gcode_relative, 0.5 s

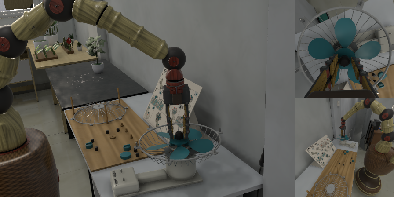R 651 -247 920, 1 0 -100, -95 31 0, 39. Base. Camera 207 -1337 1476, 28 90 -33, 94 -32 -8

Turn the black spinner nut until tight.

G91 G1 X0.2 Y-0.3 Z-0.4 A-0.5 B-0.1 C62.4 S38.6
